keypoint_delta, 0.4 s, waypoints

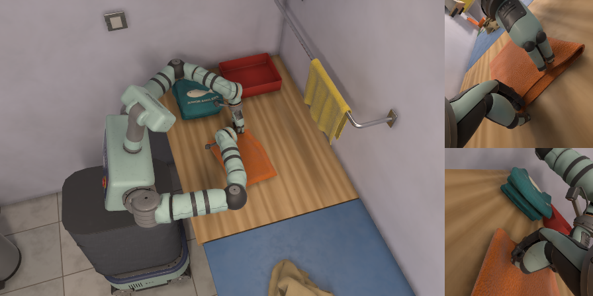R -10 1447 1038, 1 100 0, -9 0 100, 0, tips 13 37 102, 18 47 104, 3 48 104. L 60 1449 1125, -8 99 15, -48 -17 86, 14, tips 13 -27 104, 18 -54 105, 4 -53 105. Base. Camera 2265, 0 82 57, 100 0 0

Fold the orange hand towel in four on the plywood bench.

R497501498498499496497499505t500494502i500502501m500500501 L501505500495498505501501496t500500500i500492502m499497502 B500500500
